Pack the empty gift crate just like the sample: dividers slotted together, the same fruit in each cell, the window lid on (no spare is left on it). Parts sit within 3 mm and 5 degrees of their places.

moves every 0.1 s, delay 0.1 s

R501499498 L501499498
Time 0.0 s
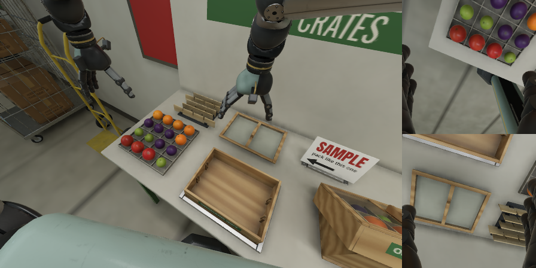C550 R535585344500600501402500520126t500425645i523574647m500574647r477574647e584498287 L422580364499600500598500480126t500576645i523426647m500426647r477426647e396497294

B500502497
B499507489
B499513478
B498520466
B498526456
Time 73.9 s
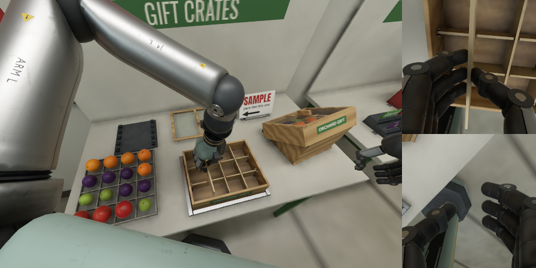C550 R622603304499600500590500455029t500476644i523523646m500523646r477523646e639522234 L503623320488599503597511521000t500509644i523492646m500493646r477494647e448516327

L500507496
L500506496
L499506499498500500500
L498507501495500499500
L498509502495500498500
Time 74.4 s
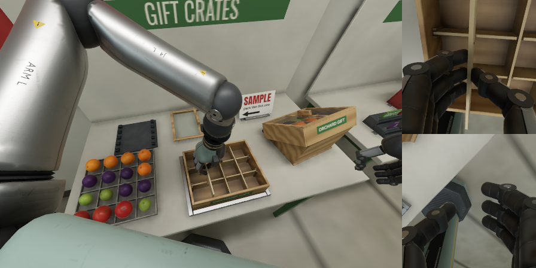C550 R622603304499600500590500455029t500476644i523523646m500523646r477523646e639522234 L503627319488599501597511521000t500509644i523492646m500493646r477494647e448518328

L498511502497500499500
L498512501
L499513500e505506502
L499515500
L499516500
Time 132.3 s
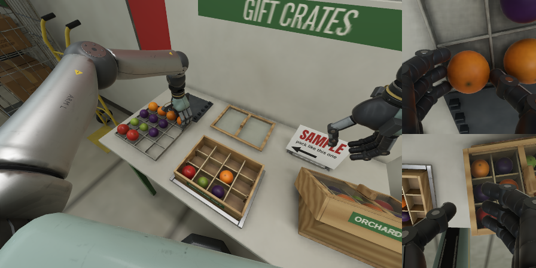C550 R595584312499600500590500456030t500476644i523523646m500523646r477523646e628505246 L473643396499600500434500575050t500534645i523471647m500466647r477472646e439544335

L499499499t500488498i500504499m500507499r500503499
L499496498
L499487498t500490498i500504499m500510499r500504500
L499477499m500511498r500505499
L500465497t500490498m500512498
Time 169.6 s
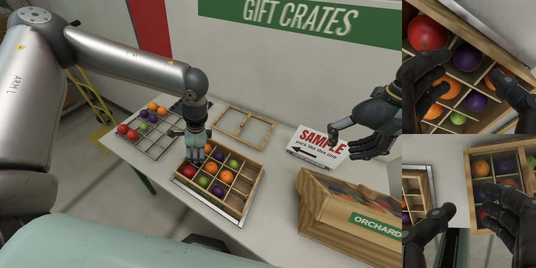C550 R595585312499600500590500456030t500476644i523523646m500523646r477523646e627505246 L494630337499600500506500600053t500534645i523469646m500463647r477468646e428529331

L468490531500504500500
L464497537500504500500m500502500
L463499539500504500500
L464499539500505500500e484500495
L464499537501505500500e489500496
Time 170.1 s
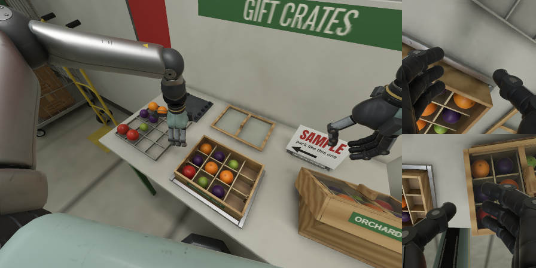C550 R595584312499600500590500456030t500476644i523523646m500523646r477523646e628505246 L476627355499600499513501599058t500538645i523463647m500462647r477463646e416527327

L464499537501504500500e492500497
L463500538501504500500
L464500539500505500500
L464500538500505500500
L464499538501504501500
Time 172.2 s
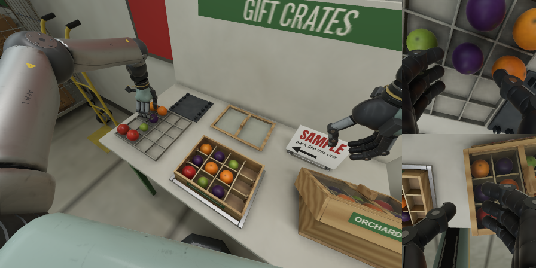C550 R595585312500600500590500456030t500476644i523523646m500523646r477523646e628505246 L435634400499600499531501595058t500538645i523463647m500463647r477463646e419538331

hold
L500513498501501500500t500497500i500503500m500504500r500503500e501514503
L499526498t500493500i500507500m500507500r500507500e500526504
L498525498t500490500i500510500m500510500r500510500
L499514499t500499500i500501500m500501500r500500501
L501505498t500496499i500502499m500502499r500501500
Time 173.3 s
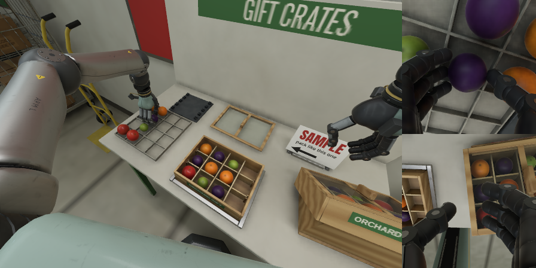C550 R595585312499600500590500456030t500476644i523523646m500523646r477523646e628505246 L435644400499600500532500595044t500529644i523473646m500468647r477472646e418546331

L500487498t500492499m500512498
L500477498i500503500m500513498r500503500
L501464497t500491498
L504457494500501501500t500490498i500502500m500514498r500503500
L516461485500504501500m500514497e499473494
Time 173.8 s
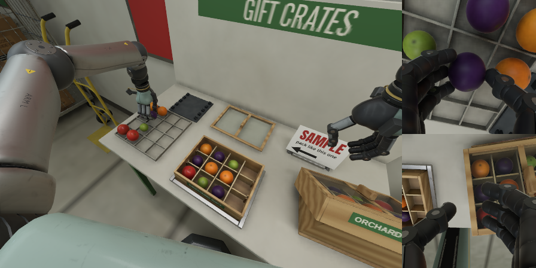C550 R595585312500600500590500456030t500476644i523523646m500523646r477523646e628505246 L435635399499600500532500595042t500528645i523477646m500469647r477476646e416540330

L528473474499507500500e496477493
L535485467499508500500
L538495465500508500500
L539499465500509500500
L539499465499510500500
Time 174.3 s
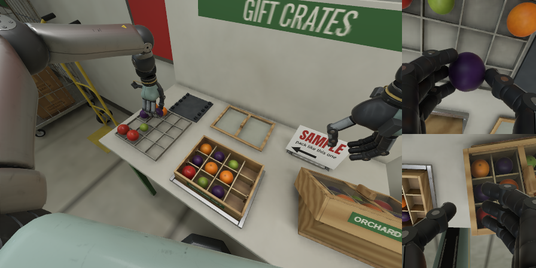C550 R595585312499600500590500456030t500476644i523523646m500523646r477523646e628505246 L450623386499600501543500590041t500527645i523479646m500469647r477477646e412530327

L539499464499509500500
L540499463499509499500
L539499464499509499500e514495503
L539499465500509500500e519493504
L539499464500509500500e523491504
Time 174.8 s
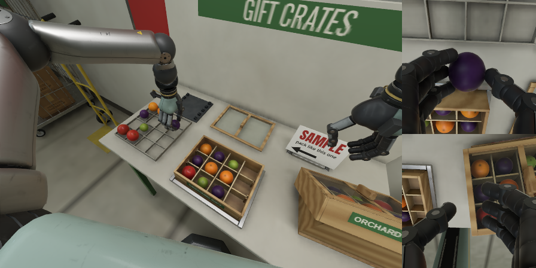C550 R595585312499600500590500456030t500476644i523523646m500523646r477523646e628505246 L472623367499600500558501581041t500527645i523479646m500469647r477477646e416528327

L539499464499509500500
L539499464499510500500
L539499464499510499500
L539499464499509499500
L538499465500509500500
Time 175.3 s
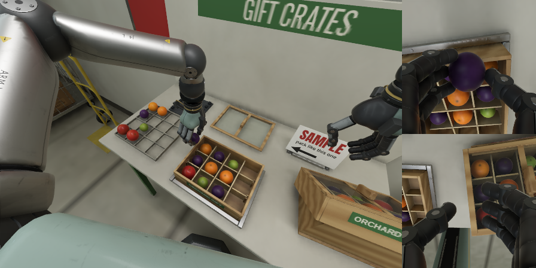C550 R595585312499600500590500456030t500476644i523523646m500523646r477523646e627505246 L494623348498600500572501569041t500527645i523479646m500469647r477477646e429525330

L539499464500509500500e536497502
L539499464499509499500e537497500
L539499464499509499500
L538499464499509500500
L538499464500509500500
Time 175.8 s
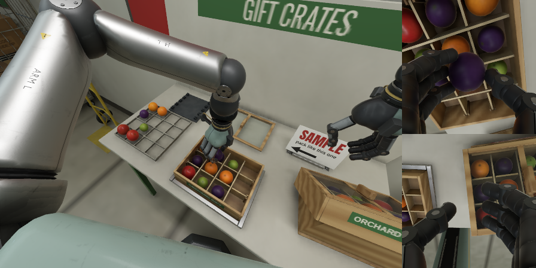C550 R595585312499600500590500456030t500476644i523523646m500523646r477523646e627505246 L516623329498600500583502556041t500527645i523479646m500469647r477477646e448524330

L538500464500509499500
L534505467500508499500
L530511471499507500500
L520520480499505500500
L510527490500503499500
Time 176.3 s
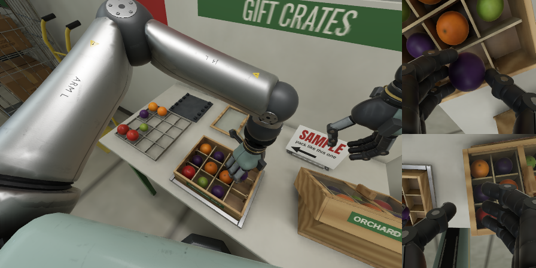C550 R595585312499600500590500456030t500476644i523523646m500523646r477523646e627505246 L536625312498600499591502542041t500527645i523479646m500469647r477477646e471526327

L503526496
L499520498
L498510499
hold
hold
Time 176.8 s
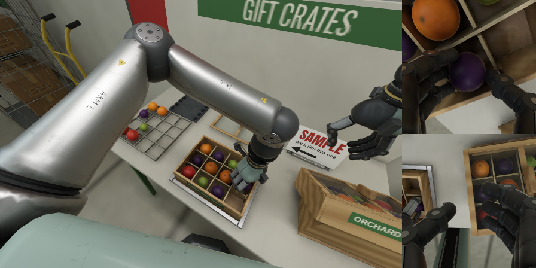C550 R595585312499600500590500456030t500476644i523523646m500523646r477523646e627505246 L539637309499600499592502540041t500527645i523479646m500469647r477477646e476534327

L499499499
hold
hold
L498500500
L497499500
hold
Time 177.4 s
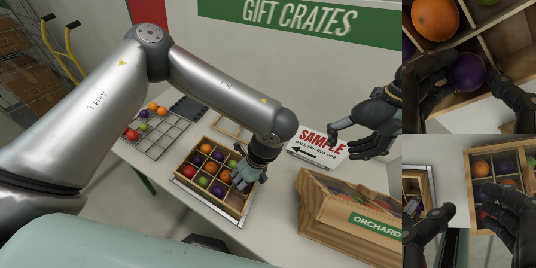C550 R595585312499600500590500456030t500476644i523523646m500523646r477523646e627505246 L539637309499600499592502540041t500527645i523479646m500469647r477477646e476534327

hold
hold
L499502499501500500500t500496499m500507499r500501500
L499504499t500499500m500501500r500501500
L498502499t500501500i500499500m500499500r500499500
L498499499r500499500
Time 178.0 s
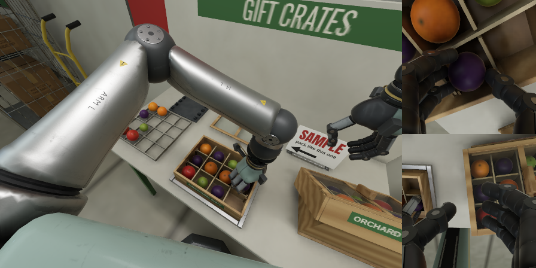C550 R595585312499600500590500456030t500476644i523523646m500523646r477523646e627505246 L539638309499600500592501540043t500528645i523479646m500468648r477477646e476534327

L499495499t500501500i500498500m500499500r500498500
L499490500t500501500i500498500e501491497
L497483499t500505500i500494500m500496499r500494500
L494477499t500508500i500489501m500493499r500490500
L483476504501501501500t500511500i500486501m500491499r500487500
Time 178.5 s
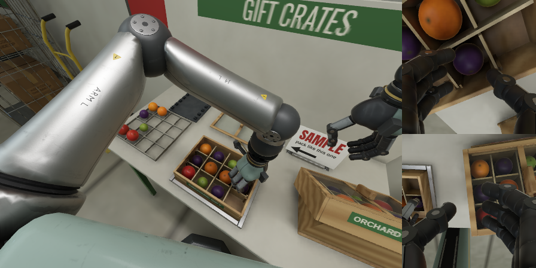C550 R595585312499600500590501456030t500476644i523523646m500523646r477523646e627505246 L538633309499600500592501540048t500531645i523474646m500465647r477472646e475531326

L471478511502501501500t500510500i500487501r500489500
L461487517502500500500
L454495521502500500500m500499500
L451499524502500501500m500501500
L451500523502500501500m500502500
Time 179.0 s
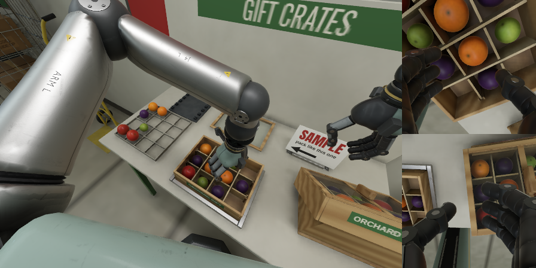C550 R595585312499600500590501456030t500476644i523523646m500523646r477523646e627505246 L519626317498600504592500539066t500541645i523460647m500458647r477460646e458524329

L452500522502501501500e455496501
L452499522503501501500e455495498
L452499523503500501500e454498496
L451500523502500501500e454500494
L451499523503500501500
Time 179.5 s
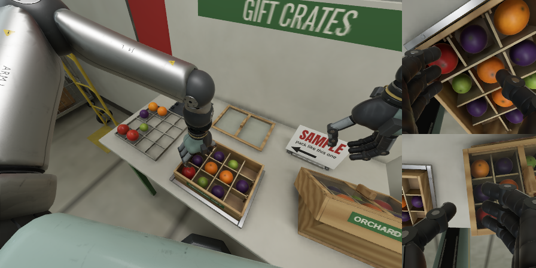C550 R595585312499600500590501456030t500476644i523523646m500523646r477523646e627505246 L493626330497600507592500538065t500542645i523460647m500459647r477460646e432522329

L451499523
L452500522502500500500
L452499523503500500500
L452499523503501501500e461504482
L452499523503501501500e464503480
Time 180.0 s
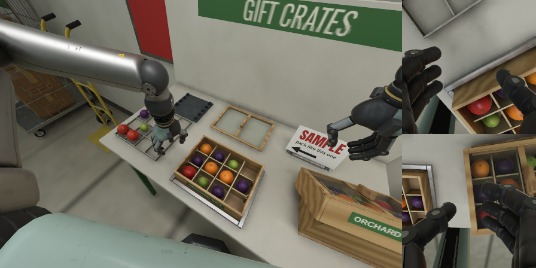C550 R595585312499600500590501456030t500476644i523523646m500523646r477523646e628505246 L467626343497599512593498538065t500542645i523460647m500459647r477460646e406524322

L452499523503500501500
L451499523503500501500
L452499522503500501500
L452499522503500501500
L452499522
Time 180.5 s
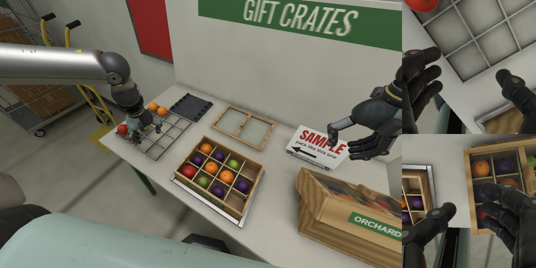C550 R595585312499600500590500456030t500476644i523523646m500523646r477523646e628505246 L441626356496599516593498537065t500542645i523460647m500459647r477460646e387529310

L453500521502500501500e482507483
L457505520503500501500e485509486
L464510518e487519491
L477516510
L490517503501500501500
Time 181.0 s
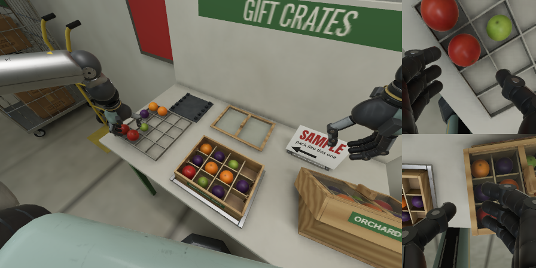C550 R595585312499600500590500456030t500476644i523523646m500523646r477523646e628505246 L418629367496598519593497537065t500542645i523460647m500459647r477460646e376536301

L498510500
hold
L501499499
hold
hold
hold
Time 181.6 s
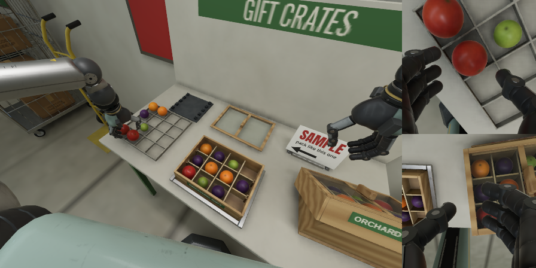C550 R595585312500600500590500456030t500476644i523523646m500523646r477523646e628505246 L417633367495598520593498536065t500542645i523460647m500459647r477460646e375539301

L502499499
hold
hold
hold
L501514502t500496500i500503500m500504500r500504500e501509504
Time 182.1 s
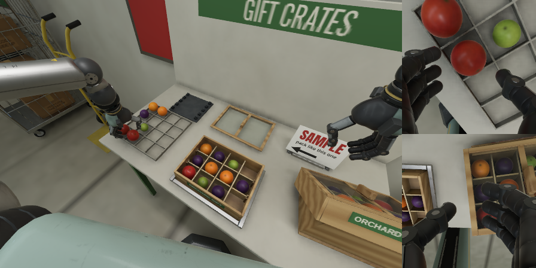C550 R595585312500600500590500456030t500476644i523523646m500523646r477523646e628505246 L417633367495598520593498536065t500542645i523460647m500459647r477460646e375539301

L501527504t500493500i500507500m500507500r500507500e503517508
L499525504500500500500t500490500i500510500m500510500r500510500e503514507
L500514503t500497500i500502500m500502500r500501500
L500506500t500496500i500501500m500502500r500501500
Lt500494498i500502499m500503499r500502499
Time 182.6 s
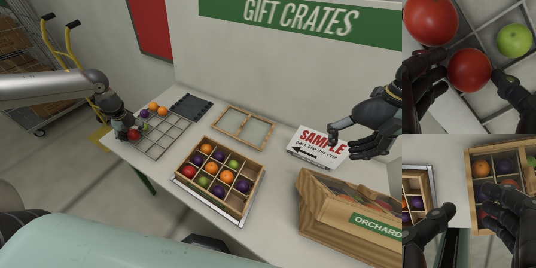C550 R595585312500600500590500456030t500476644i523523646m500523646r477523646e628505246 L418643369495598520593497536053t500536645i523467647m500465647r477467647e377544304

Lt500489498i500505499m500506499r500505499
L500499499t500490498i500504499
L500498499t500490499i500505500m500509499r500505500
L500494499i500504500m500511499r500504500
L500486499i500504500m500512499r500504500
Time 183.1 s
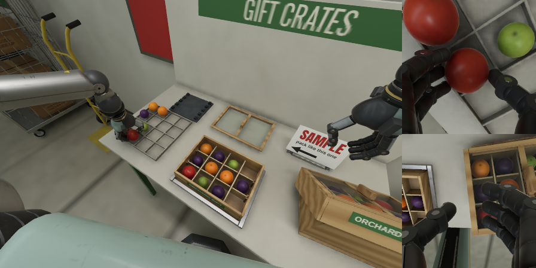C550 R595584312500600500590500456030t500476644i523523646m500523646r477523646e628505246 L417643369495598520593497536049t500531644i523471646m500464647r477472646e377544304

L501476499t500490498i500504499m500514498r500504500
L503462498
L508454496500501499500t500489498e501483497
L523462490e508480504
L539475485498502499500
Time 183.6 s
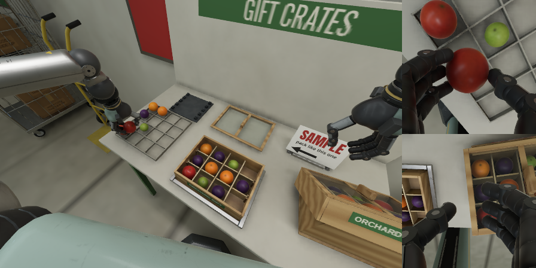C550 R595585312500600500590500456030t500476644i523523646m500523646r477523646e628505246 L420626368496598521593496536047t500531645i523474646m500466647r477474646e375540301

L548488482498502499500
L552496481498502498500
L552499480498502498500
L552499480498503498500e529489523
L552499480498503498500e532488523
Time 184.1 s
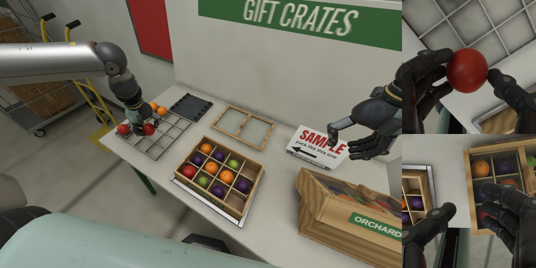C550 R595585312500600500590500456030t500476644i523523646m500523646r477523646e628505246 L447622359499598518594495532047t500530645i523474646m500466647r477474646e385533310

L553499480498502498500e535489523
L553499479497502498500e537488521
L552499480498502498500e539491520
L551498481498502498500e538493518
L551499480498503497500e541495516
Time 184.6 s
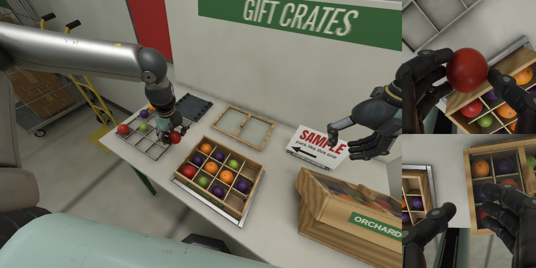C550 R595585312500600500590500456030t500476644i523523646m500523646r477523646e628505246 L476622348502599514596494529047t500530645i523474646m500466647r477474646e404527322

L551499480498503497500
L551499480498502498500
L551499480498502498500
L552499479497502498500
L551498480497502498500t500491498i500501500
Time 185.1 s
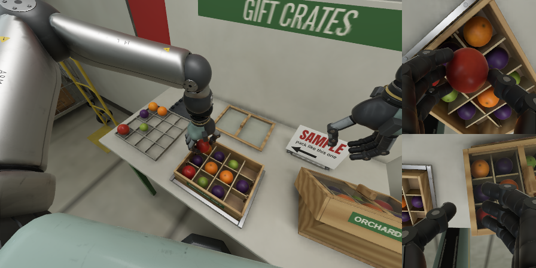C550 R595585312500600500590500456030t500476644i523523646m500523646r477523646e627505246 L504622338506599510596491525047t500530645i523474646m500466647r477474646e428525330

L550499480498502498500e546501503
L551499480498502498500e546501500
L550499480498502498500e546503497
L549501481498502498500
L546504482498502498500
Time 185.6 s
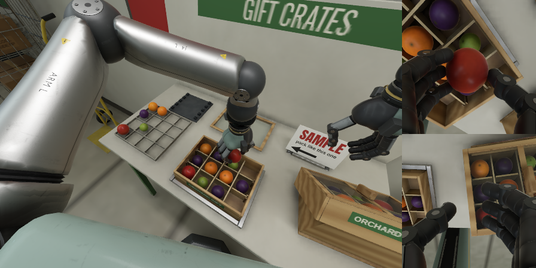C550 R595585312499600500590500456030t500476644i523523646m500523646r477523646e627505246 L533621328509599505597490522047t500530645i523474646m500466647r477474646e454526330

L535515486499502498500
L522524491
L509526495500500499500
L502521498
L499511499
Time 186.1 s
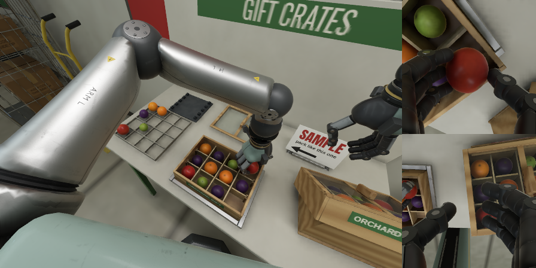C550 R595585312499600500590500456030t500476644i523523646m500523646r477523646e627505246 L547632323511599503597489520047t500530645i523474646m500466647r477474646e470533329

hold
L499499499
hold
hold
hold
L497499500
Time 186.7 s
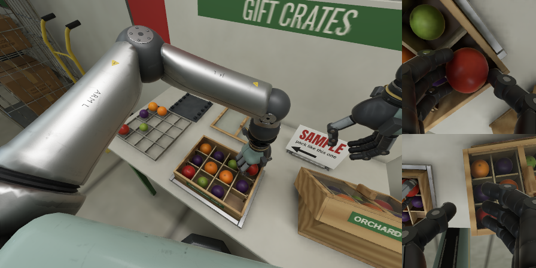C550 R595584312499600500590501456030t500476644i523523646m500523646r477523646e627505246 L547634323511599503597488520047t500530645i523474646m500466647r477474646e471535329

hold
hold
hold
L498502498t500496499i500501500m500507499
L498504497501500499500t500499500i500501500m500501500r500501500
Lt500501500i500499500m500499500r500499500
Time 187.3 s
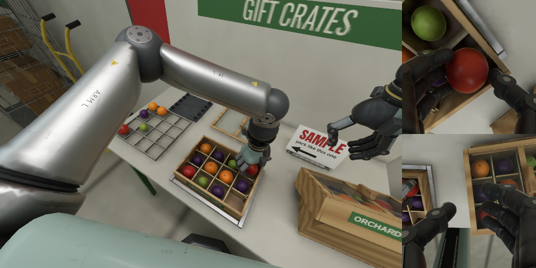C550 R595584312499600500590500456030t500476644i523523646m500523646r477523646e627505246 L547635323511599503597488520047t500531645i523474646m500466647r477474646e471536329

L498498499m500499500
L498493499t500501500i500498500m500499500r500498500
L499489499t500502500i500497500m500499500r500497500
L497484499t500505500i500492501m500495500r500492501
L492479501t500508500i500490501m500493500r500489501
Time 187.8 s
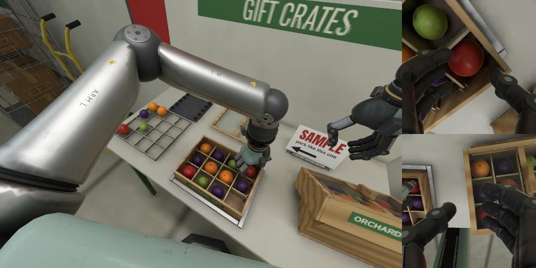C550 R595584312499600500590500456030t500476644i523523646m500523646r477523646e627505246 L546633322512599504597487520051t500532645i523472646m500464647r477472646e470535329

L481482512500502501500i500491500r500491500
L470488524501504502500t500505500i500495500m500498500
L462495531502505502500m500501500
L460498534502505502500i500499500m500502499e468492504
L460500534502505502500m500503499r500499500
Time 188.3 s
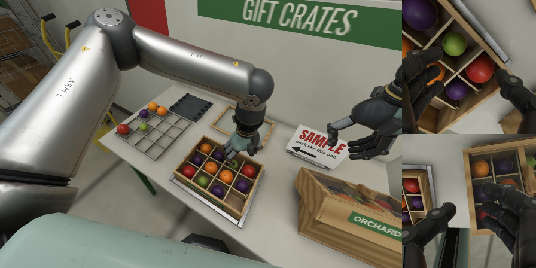C550 R595584312499600500590501456030t500476644i523523646m500523646r477523646e627505246 L535626332510599505598489515064t500540645i523462647m500458647r477462647e458529331

L461499533502505502500
L461499534502504503500m500501500
L460499534502504503500
L460500534502505502500
L460500534503505502500
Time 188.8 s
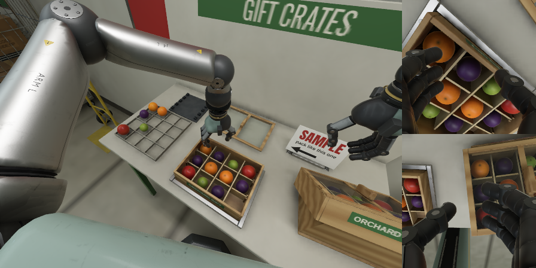C550 R595585312499600500590501456030t500476644i523523646m500523646r477523646e627505246 L513626351506600507600493506062t500540645i523461647m500461646r477461647e441527332

L460499534503505502500
L461499534503504502500e482496496
L461499533503504502500
L461499533503505502500
L460499534502505502500
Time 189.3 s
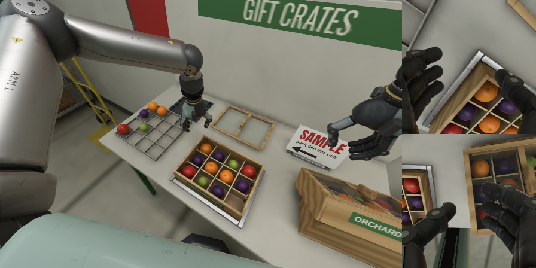C550 R595585312499600500590500456030t500476644i523523646m500523646r477523646e628505246 L492626370504599511600497496062t500540645i523461647m500461646r477461647e429525330

L460500534502504502500
L461499534503504502500e488507500
L460499534503505502500e488511501
L460500533503505502500e490511501
L460500533503504502500e491514501
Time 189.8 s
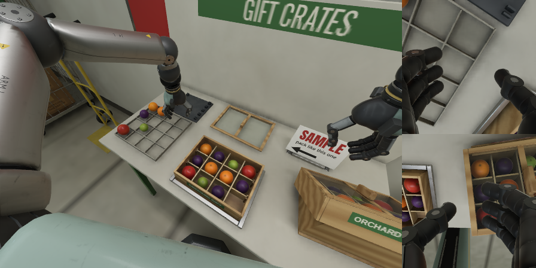C550 R595585312499600500590500456030t500476644i523523646m500523646r477523646e628505246 L470626389502599515599500487062t500540645i523461647m500461646r477461647e420528329

L461499533503504502500e495513502
L461500533503504502500
L465505530503504501500
L471511525503503501500
L482516515502502501500
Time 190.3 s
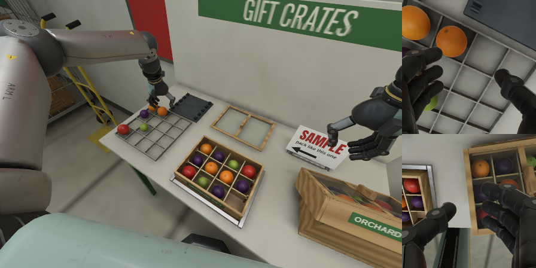C550 R595585312500600500590500456030t500476644i523523646m500523646r477523646e628505246 L449627407500598519598504479062t500540645i523461647m500461646r477461647e417534329

L492517506
L498510501
L500502499501500500500
hold
hold
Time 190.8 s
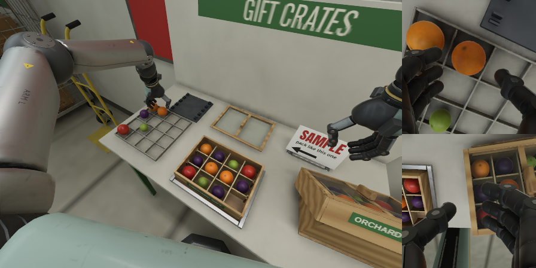C550 R595585312499600500590500456030t500476644i523523646m500523646r477523646e628505246 L444634412500598521597505477062t500540645i523461647m500461646r477461647e418538330

hold
hold
hold
L501499498
hold
hold
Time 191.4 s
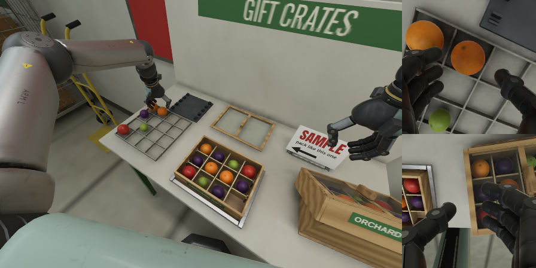C550 R595585312499600500590500456030t500476644i523523646m500523646r477523646e628505246 L445634411500598521597505477062t500540645i523461647m500461646r477461647e418538330

hold
L499514502t500496500i500503500m500503500r500503500
L499527505t500493500i500507500m500507500r500507500
L499526504t500490500i500510500m500510500r500510500
L500514502t500499500i500501500m500501500r500501500
L500505500t500495499i500502500m500502500r500502500
